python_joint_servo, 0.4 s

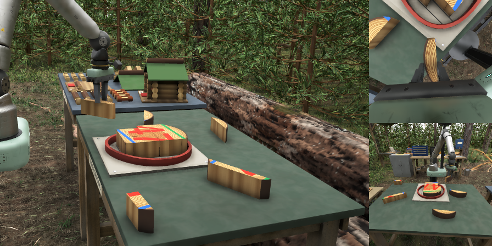R joints -65 22 -41 120 20 45 58, 407 210 153, 1 1 -100, -73 -69 -1, 32. Torso joints 531. Base. Camera 170 -1289 497, 35 89 -28, 93 -36 4
arm.servo_j([-1.127, 0.379, -0.713, 2.090, 0.354, 0.784, 1.009])
arm.gripper.move(0.032)
torso.move(0.531)
base.move(0.000, 0.000, 0.000)

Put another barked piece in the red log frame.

arm.servo_j([-0.957, 0.293, -0.617, 2.140, 0.247, 0.779, 0.453])
arm.gripper.move(0.022)
